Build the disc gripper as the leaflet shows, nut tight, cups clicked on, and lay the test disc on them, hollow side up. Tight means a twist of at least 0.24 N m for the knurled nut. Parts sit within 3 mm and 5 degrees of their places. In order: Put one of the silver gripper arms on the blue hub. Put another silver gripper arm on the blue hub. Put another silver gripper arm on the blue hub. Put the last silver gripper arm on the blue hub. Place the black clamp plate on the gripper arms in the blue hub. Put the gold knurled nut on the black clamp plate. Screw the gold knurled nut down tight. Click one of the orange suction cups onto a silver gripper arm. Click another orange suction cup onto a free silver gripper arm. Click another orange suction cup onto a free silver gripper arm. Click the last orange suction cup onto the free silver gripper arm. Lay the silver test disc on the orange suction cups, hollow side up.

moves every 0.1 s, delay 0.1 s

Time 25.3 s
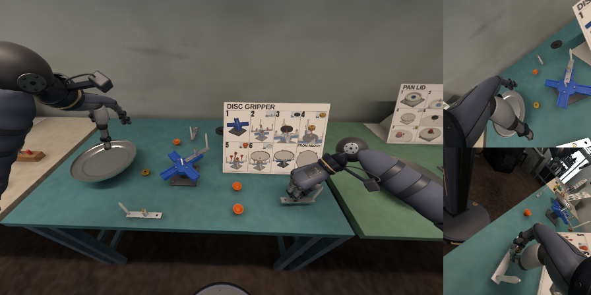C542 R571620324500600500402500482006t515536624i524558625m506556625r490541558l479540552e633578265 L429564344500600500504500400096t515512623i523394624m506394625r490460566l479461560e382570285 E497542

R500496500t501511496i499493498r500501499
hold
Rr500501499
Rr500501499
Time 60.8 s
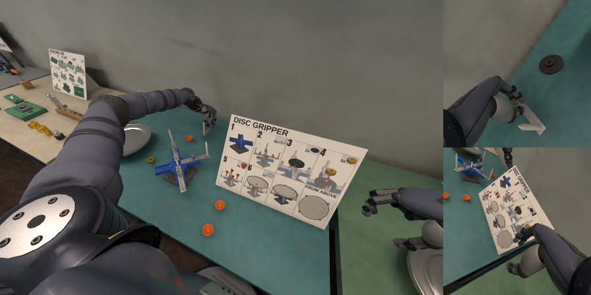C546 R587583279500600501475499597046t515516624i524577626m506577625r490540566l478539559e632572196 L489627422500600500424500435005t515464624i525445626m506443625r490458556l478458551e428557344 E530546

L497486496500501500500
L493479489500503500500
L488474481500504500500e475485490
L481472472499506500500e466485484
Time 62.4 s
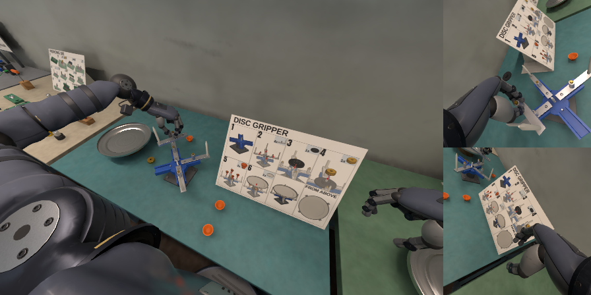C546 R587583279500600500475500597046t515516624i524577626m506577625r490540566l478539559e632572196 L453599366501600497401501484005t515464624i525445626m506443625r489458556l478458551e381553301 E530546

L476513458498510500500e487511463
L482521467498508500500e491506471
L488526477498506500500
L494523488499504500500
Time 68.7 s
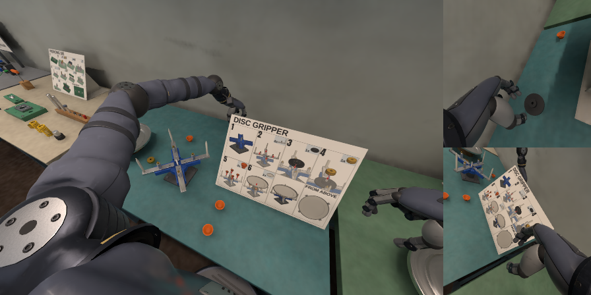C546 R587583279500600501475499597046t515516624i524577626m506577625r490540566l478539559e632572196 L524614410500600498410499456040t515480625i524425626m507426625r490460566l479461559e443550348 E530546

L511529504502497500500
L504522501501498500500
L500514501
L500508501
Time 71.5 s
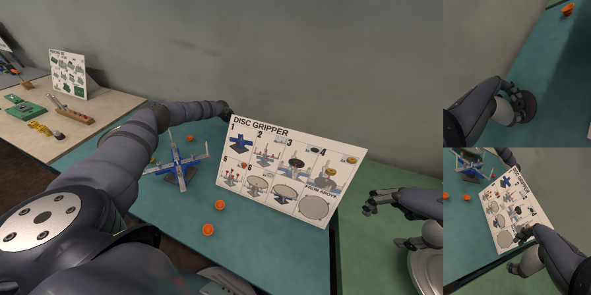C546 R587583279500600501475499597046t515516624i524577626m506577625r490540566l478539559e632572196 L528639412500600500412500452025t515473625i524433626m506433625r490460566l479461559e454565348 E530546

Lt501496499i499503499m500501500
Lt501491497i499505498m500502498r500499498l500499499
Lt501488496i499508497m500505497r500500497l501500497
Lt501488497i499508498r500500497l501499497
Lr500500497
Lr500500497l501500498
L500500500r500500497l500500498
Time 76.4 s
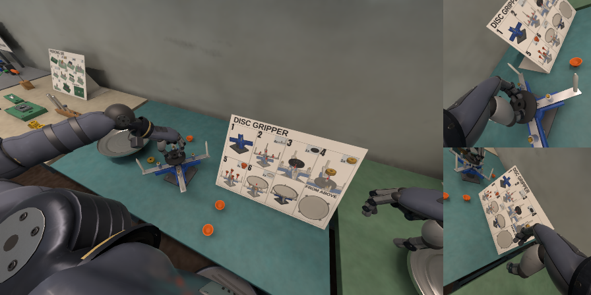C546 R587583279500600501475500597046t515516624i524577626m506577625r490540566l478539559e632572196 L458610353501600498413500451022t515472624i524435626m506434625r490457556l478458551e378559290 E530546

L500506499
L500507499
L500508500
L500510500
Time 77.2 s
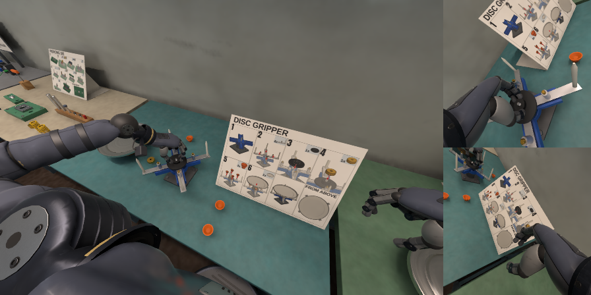C546 R587583279500600501475499597046t515516624i524577626m506577625r490540566l478539559e632572196 L458617353501600499413500451022t515472624i524435626m506434625r490457556l478458551e378559290 E530546

hold
L500501500
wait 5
Lt500494499i499504499m500502500
Lt500501500i500501500m500501500
Lt500502500i500498500m500499500
L500501500t500503500i500497500m500497500
Lt500503500i500496500m500496500
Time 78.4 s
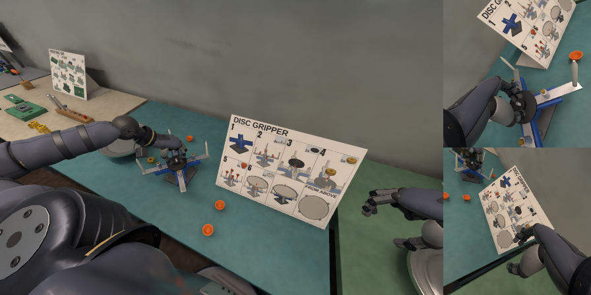C546 R587583279500600501475499597046t515516624i524577626m506577625r490540566l478539559e632572196 L458618353501600499413500451026t515474625i524434626m506433625r490457556l478458551e378558291 E530546

Lt500506500i500492500m500494500r500501502l500501501
Lt500506500i500492500m500496500r500500504l500500503
Lt500505500i499494499r500502505l500501504
Lt501504500r500501503l501503504
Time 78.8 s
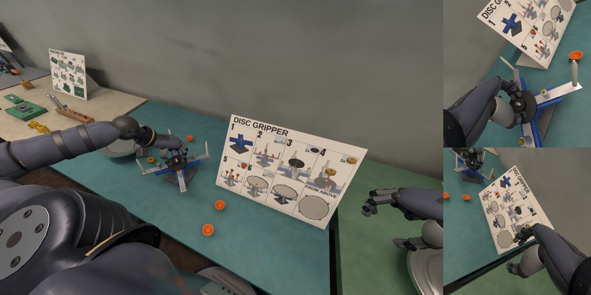C546 R587583279500600501475499597046t515516624i524577626m506577625r490540566l478539559e632572196 L459618353501600499413500451037t515479624i524426626m506428625r490458559l478459553e378558291 E530546

Li499500500m501499500r500500502l501502504
L500498500i500502500r500500502l501501504
L500492499t500496500i500501500m500501500r500501504
L500484500t500490499i500502500m500504499r500501502l501499500e499505496
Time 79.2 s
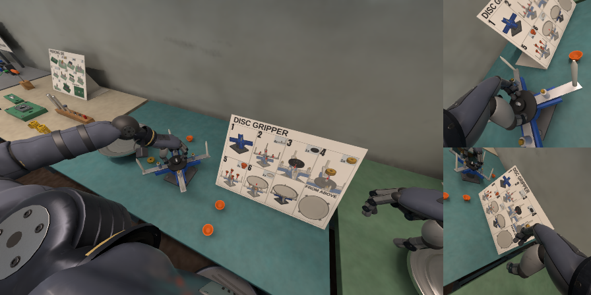C546 R587583279500600501475499597046t515516624i524577626m506577625r490540566l478539559e632572196 L458618353501600499413500451040t515482624i523425625m507427625r490458562l478461558e378558291 E530546

L500477500t500486498i500503500m500506499r500500497l501499497
L494474503500501500500t500502500i500501500m500498500r500500502l500500501
L483475508500503500500m500496501r500500502l500500502
L472484514500506500500t500512501i500495500m500492501l500500502
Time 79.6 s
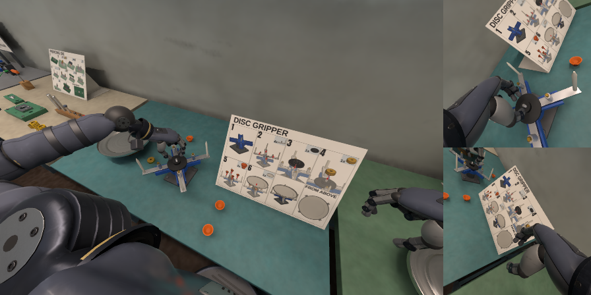C546 R587583279500600501475499597046t515516624i524577626m506577625r490540566l478539559e632572196 L457609353501600499412500452027t515472623i523428625m506431624r490459563l479461557e377560289 E530546

L462498519500509500500r500500501
L457511522500510500500e501505501
L457519522500511501500e502504506
L459524520501512501500e503500511
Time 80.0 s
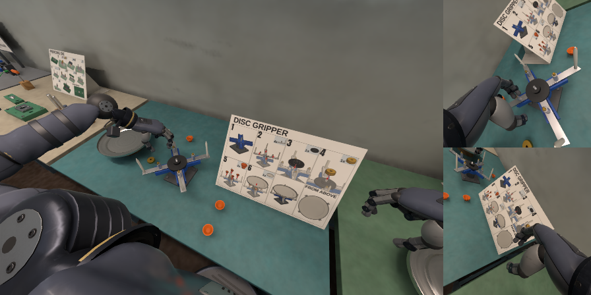C546 R587583279500600501475499597046t515516624i524577626m506577625r490540566l478539559e632572196 L442607361501600499407501462045t515483624i523423625m507423625r490460566l479461559e377561288 E530546

L461527519501512501500e504498515
L466528517501510500500
L473527514501508500500
L481524509500506501500
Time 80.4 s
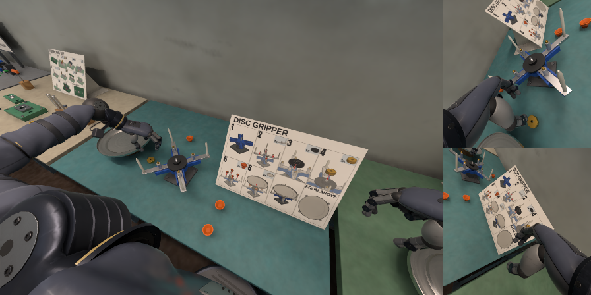C546 R587583279500600501475499597046t515516624i524577626m506577625r490540566l478539559e632572196 L424620370501600500402501480045t515483624i523423625m507423625r490460566l479461559e379560295 E530546

L489519505
L495512502501501501500
L498506500
L500503500
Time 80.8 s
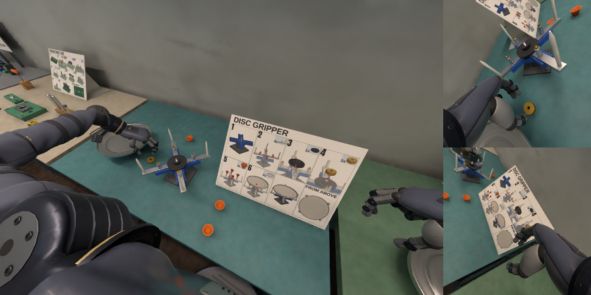C546 R587583279500600501475499597046t515516624i524577626m506577625r490540566l478539559e632572196 L419627372500600500401500484045t515483624i523423625m507423625r490460566l479461559e380559298 E530546

hold
hold
hold
hold
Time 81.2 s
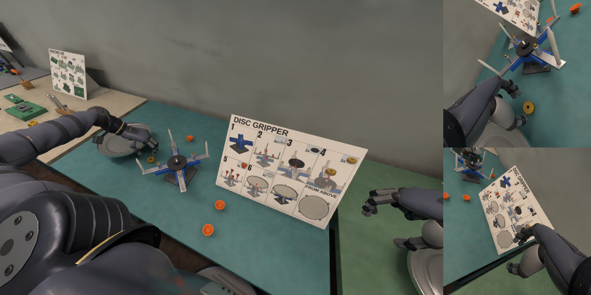C546 R587583279500600501475500597046t515516624i524577626m506577625r490540566l478539559e632572196 L419627373500600500401500484045t515483624i523423625m507423625r490460566l479461559e381559298 E530546

hold
L500505499
L500512499
L501520500e503493510
L501524500e504489513
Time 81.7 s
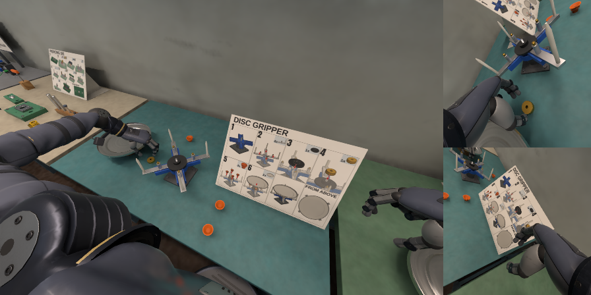C546 R587583279500600501475499597046t515516624i524577626m506577625r490540566l478539559e632572196 L420631372500600500401500484045t515483624i523423625m507423625r490460566l479461559e381558300 E530546

L500521500
L500514500
L500508500
L500504499
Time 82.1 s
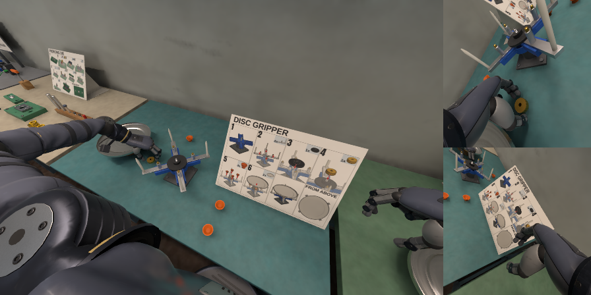C546 R587582279500600501475499597046t515516624i524577626m506577625r490540566l478539559e632572196 L420638372500600500401500484045t515483624i523423625m507423625r490460566l479461559e382556303 E530546

L500501500
hold
L500500500
Lt500495500i500503500m500504500
Lt500494500i500504500m500505500
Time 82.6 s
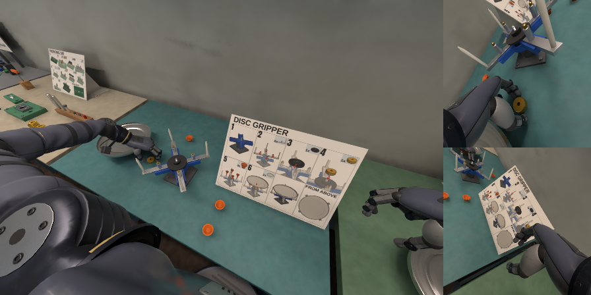C546 R587582279500600501475499597046t515516624i524577626m506577625r490540566l478539559e632572196 L420640372500600500401500484044t515482624i523424625m506424625r490460566l479461559e383555304 E530546

Li500504500m500505500
Lt500496500i500504500m500505500
Lt500496500i500504500m500505500
Li500504500m500505500
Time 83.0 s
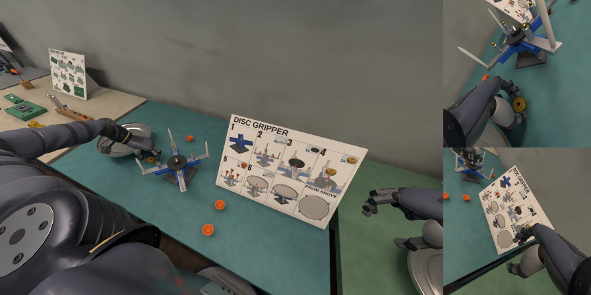C546 R587582279500600501475499597046t515516624i524577626m506577625r490540566l478539559e632572196 L420640372500600500401500484033t516477624i523428625m506430625r490460566l479461559e383555304 E530546

Lt499501500i500504500m500501500
Lt500497499i500501500m500502499
Lt500490498i500502499m500504498r500500498l500500499
Lt501484497i500504499m500506498r500500497l501500497
Lt501485497i499505499m499507498r500500497
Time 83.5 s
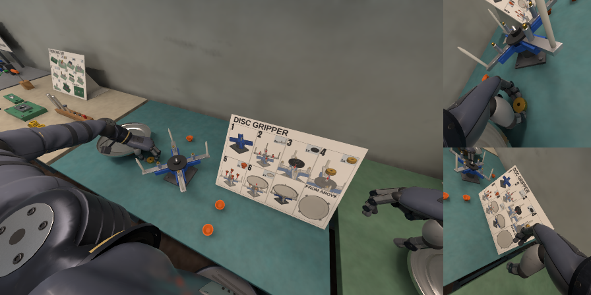C546 R587582279500600501475499597046t515516624i524577626m506577625r490540566l478539559e632572196 L420640372500600500401500484030t515477624i524430625m507432625r490460565l478461559e383555304 E530546

Li499506499m499508498r500500497l501499497
Li499507499r500500497
Lr500500497l500500498
Lr500500497l500500498
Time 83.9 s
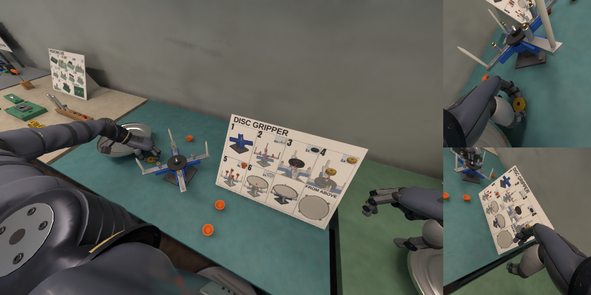C546 R587582279500600501475499597046t515516624i524577626m506577625r490540566l478539559e632572196 L420640372500600500401500484029t515475624i524431625m506432626r490460561l479460555e383555304 E530546

L500499500
L500496500r500499497l500499498
L500491500
L500486500
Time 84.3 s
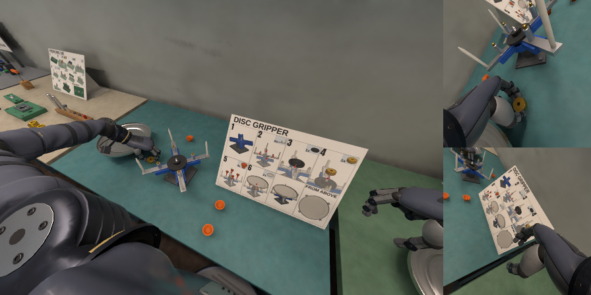C546 R587582279500600500475500597046t515516624i524577626m506577625r490540566l478539559e632572196 L420639372500600500401500484029t515475624i524431625m506432626r490459558l478459553e382556303 E530546

L500482499r500499499l500499499
L500481499
L500487500
L500494500r499499499
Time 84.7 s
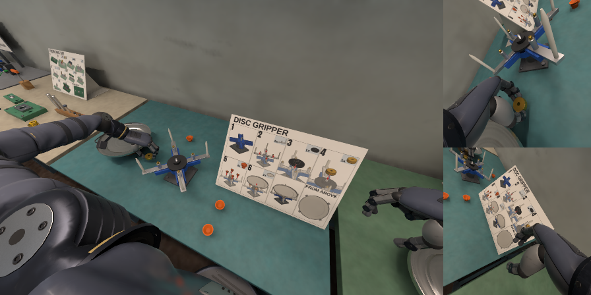C546 R587582279500600501475500597046t515516624i524577626m506577625r490540566l478539559e632572196 L420632372500600500401500484029t515475624i524431625m506432626r490458557l478458551e381556300 E530546

hold
L500499500
L500499500
hold
L501498500
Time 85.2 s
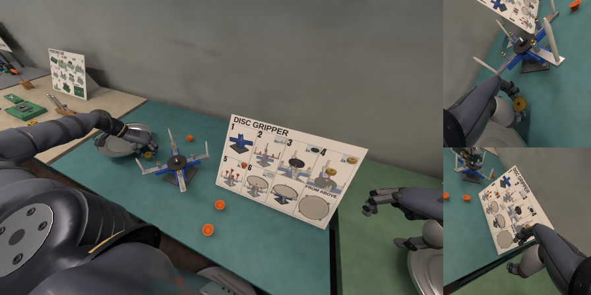C546 R587582279500600501475499597046t515516624i524577626m506577625r490540566l478539559e632572196 L420630372500600500401500484029t515475624i524431625m506432626r489457556l478458551e381556300 E530546

L502493499
L504487498
L510480495500499500500
L517474491500497499500
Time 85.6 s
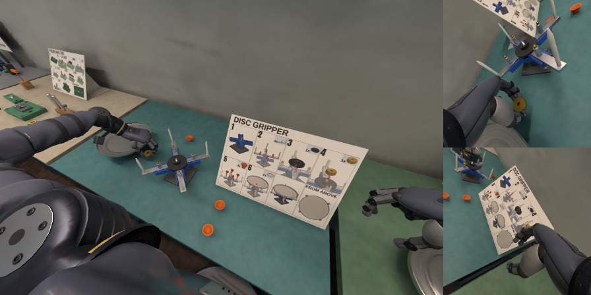C546 R587582279500600500475500597046t515516624i524577626m506577625r490540566l478539559e632572196 L421626372500600500401500484029t515475624i524431625m506432626r489457556l478458551e380556298 E530546

L526471487500496499500
L533469483500495500500
L537471482500495500500
L538473481500495500500
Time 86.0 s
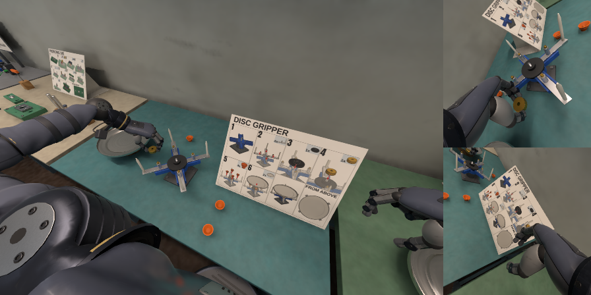C546 R587582279500600500475500597046t515516624i524577626m506577625r490540566l478539559e632572196 L435612365500600501403500477028t515475624i524431625m506432626r489457556l478458551e378556291 E530546

L540477480500494499500
L541483480500494499500
L537492482500496499500
L531501485500497499500
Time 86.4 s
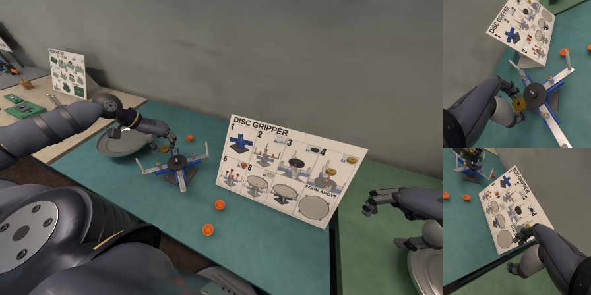C546 R587582279500600500475500597046t515516624i524577626m506577625r490540566l478539559e632572196 L451605357500600501405501470028t515475624i524431625m506432626r489457556l478458551e377555290 E530546

L520508490
L511511495500499500500
L504508498
L501504499
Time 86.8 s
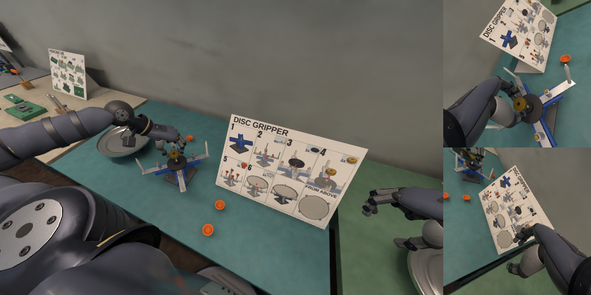C546 R587582279500600501475499597046t515516624i524577626m506577625r490540566l478539559e632572196 L458609353501600501406501467028t515475624i524431625m506432626r489457556l478458551e378553292 E530546

hold
hold
L500500500
hold
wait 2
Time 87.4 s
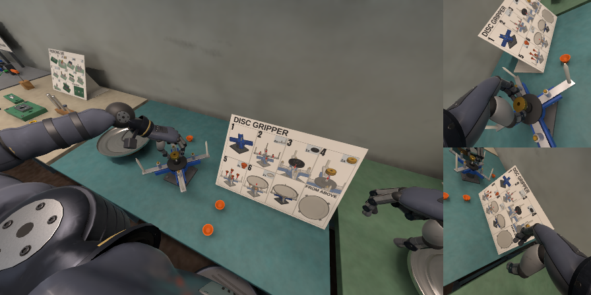C546 R587582279500600501475500597046t515516624i524577626m506577625r490540566l478539559e632572196 L458609353501600501406501467028t515475624i524431625m506432626r489457556l478458551e378553292 E530546

L500502500
L500505500499500499500
L500506500
L500506500
L500505499
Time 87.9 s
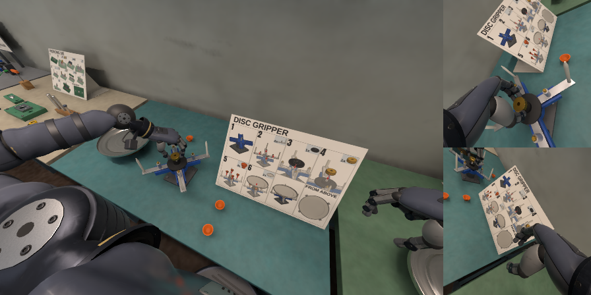C546 R587582279500600501475499597046t515516624i524577626m506577625r490540566l478539559e632572196 L458611353502600500406502467028t515475624i524431625m506432626r489457556l478458551e378553293 E530546

L500504499
hold
L500501500
hold
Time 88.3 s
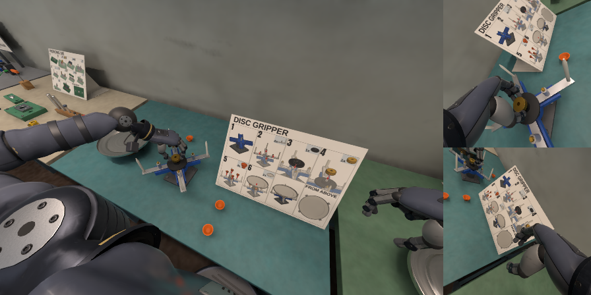C546 R587582279500600501475499597046t515516624i524577626m506577625r490540566l478539559e632572196 L458613353502600500406502467028t516475624i524431625m506432626r489457556l478458551e378553293 E530546

L500500500
Le500503499
Lt499487497i499507498m501507498r500499500
hold
hold
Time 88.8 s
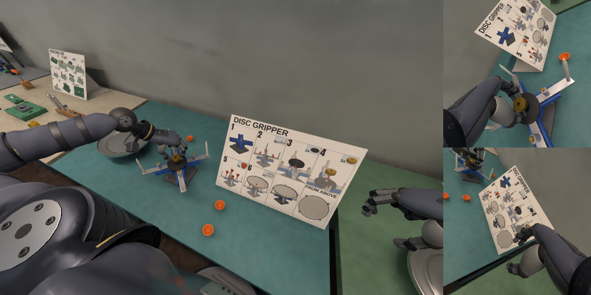C546 R587583279500600501475499597046t515516624i524577626m506577625r490540566l478539559e632572196 L459613353502600500406502467029t515475624i524431625m506432626r490457556l478458551e378554293 E530546

L500500500500519500500
L500500501500538500500
L500501501500546500500
L500501501500549500500t501488497
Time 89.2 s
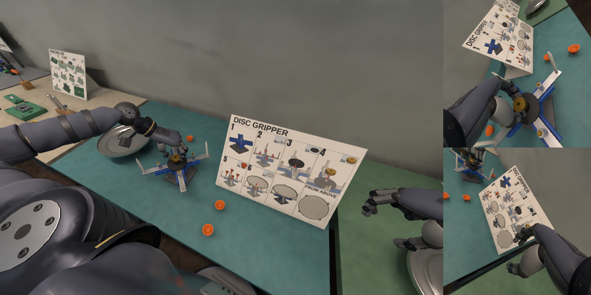C546 R587583279500600501475499597046t515516624i524577626m506577625r490540566l478539559e632572196 L458613353501600500400501503029t515475624i524431625m507432626r490457556l478458551e380554298 E530546

L500500501500536499500t500495499i499503499m500503499
L500500501500515500500t500501500i500499500m500499500
L500500500500503500500t499502500i500498500m500498500
Lt499503500i500497500m500497500
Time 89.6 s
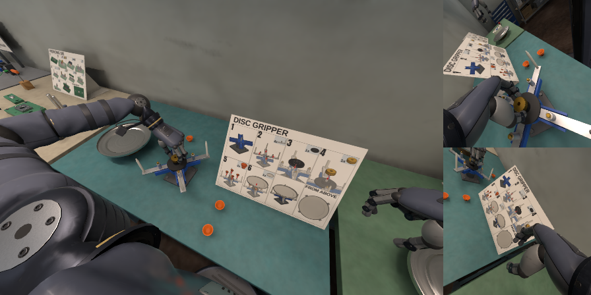C546 R587583279500600501475499597046t515516624i524577626m506577625r490540566l478539559e632572196 L459613353502600500410502544032t516477624i524429625m507430626r490457556l478458551e386552310 E530546

Lt499503500i500496500m500496500
Lt499506500i500494500m500492500r500501502l500501501
Li500496500r500502506l501502505
Lm500497499r500501504l500501503
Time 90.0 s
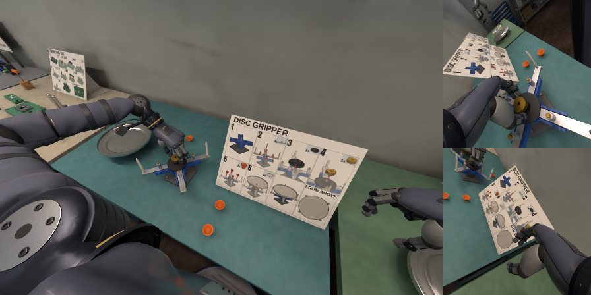C546 R587583279500600501475500597046t515516624i524577626m506577625r490540566l478539559e632572196 L459613353502600499410502543042t515481624i524424625m507424626r490458557l478459552e386552310 E530546

Lr501503504l501501505
Lr500502504l501501504
L505502498501500504500
L512503495504500509500r500500502
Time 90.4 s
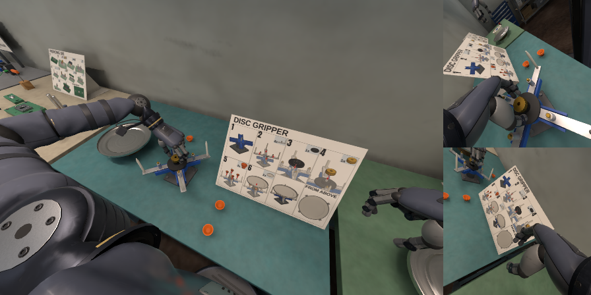C546 R587583279500600501475499597046t515516624i524577626m506577625r490540566l478539559e632572196 L459614353500600500410500543045t514483624i524423625m507423625r490461564l479461559e387552311 E530546

L517502498504500508500r500499502l500500501
L519501506502500504500
L520500504
L521500497t500491499
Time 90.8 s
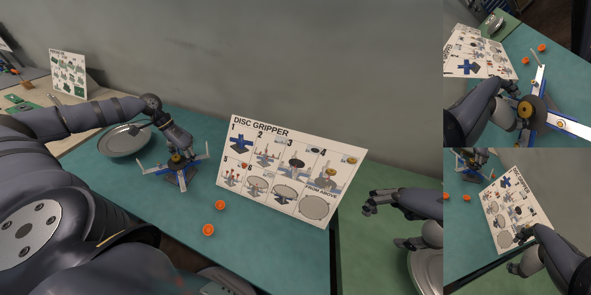C546 R587583279500600501475500597046t515516624i524577626m506577625r490540566l478539559e632572196 L466615354492600504410491543053t513491625i524423625m507423625r490460566l479461560e391551316 E530546

L516499487t502490499
L508499479t505489499
L497499478
L486500482t508496501
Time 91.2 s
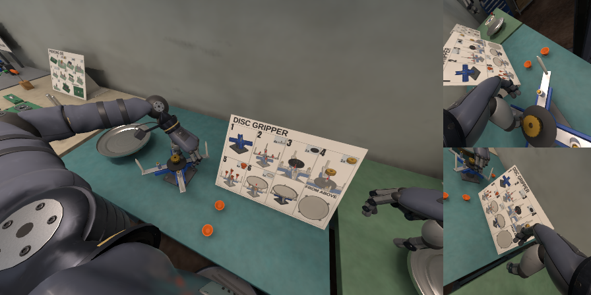C546 R587583279500600500475500597046t515516624i524577626m506577625r490540566l478539559e632572196 L470614348492600504411491544041t510479623i524423625m507423625r490460566l479461560e390551317 E530546

L479501492t508502501
L477502503t506506502
L482502513t503510502
L491502521t498513502
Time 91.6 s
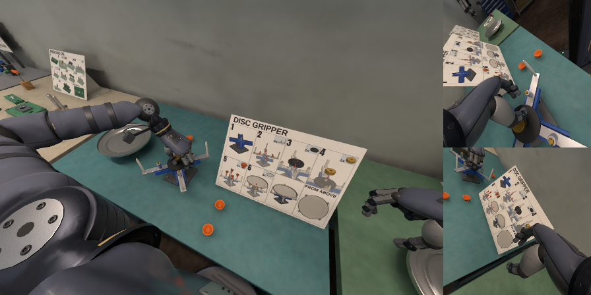C546 R587583279500600501475499597046t515516624i524577626m506577625r490540566l478539559e632572197 L462614347492600504410491543037t524475624i524423625m507423625r490460566l479461560e386552311 E530546

L503501522t494513501
L514501519t492509500
L520500509t492502500
L522499497t491494500
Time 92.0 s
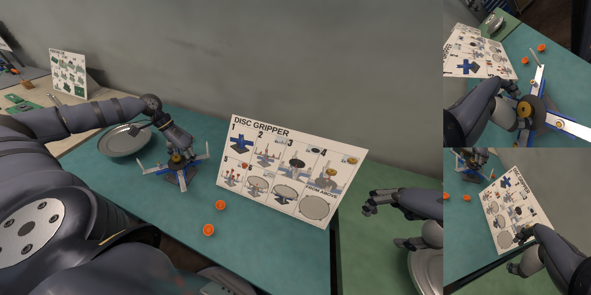C546 R587583279500600500475500597046t515516624i524577626m506577625r490540566l478539559e633572196 L466615353492600504410491543058t518496624i524423625m507423625r490460566l479461560e391552316 E530546

L517499487t493489500
L509499479t498486500
L497499478t504486500
L486500482t509490500
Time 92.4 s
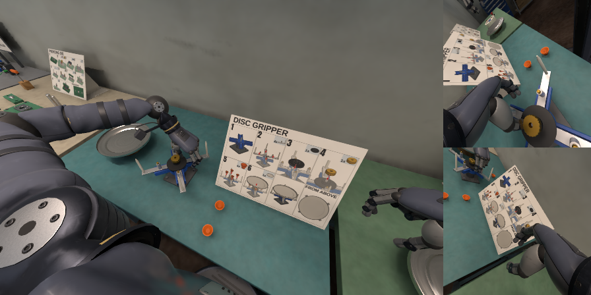C546 R587583279500600500475500597046t515516624i524577626m506577625r490540566l478539559e632572196 L470615348492600504411491544047t504485623i524423625m507423625r490460566l479461560e390552316 E530546

L479501491t511496501
R498499500 L476502501t511505502
L481502513t508511502
L489503522t504517503
